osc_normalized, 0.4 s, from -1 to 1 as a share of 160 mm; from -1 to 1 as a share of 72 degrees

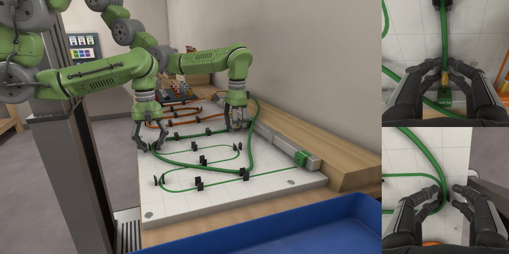R 175 -211 -18, 0 -7 -100, -100 1 0, 26, tips 18 -21 147, 18 21 146, -18 21 146, -18 -21 147. L 496 -167 -19, 0 0 -100, 5 100 0, 8, tips 19 11 148, 18 -12 148, -18 -16 147, -18 14 147. Base. Camera 150 -815 299, 24 89 -40, 96 -27 -3

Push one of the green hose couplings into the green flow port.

[0.000, 0.000, 0.000, 0.000, 0.000, 0.000, 0.59, 0.000, 0.000, 0.000, 0.000, 0.000, 0.000, 0.000, 0.000, 0.000, 0.000, 0.000, 0.000, -0.015, -0.004, 0.006, 0.000, 0.000, 0.000, 1.00, 0.000, -0.097, -0.056, 0.000, 0.156, -0.089, 0.000, 0.159, -0.073, 0.000, -0.156, -0.079, 0.000, 0.000, 0.000]
